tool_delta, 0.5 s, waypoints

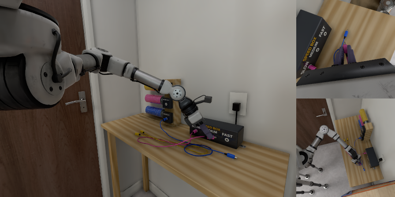R 247 254 525, 57 81 -14, -23 -1 -97, 12. Base. Camera 345, -1 16 99, 100 4 0

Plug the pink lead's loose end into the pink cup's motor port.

R411378375539501445488 B500500500
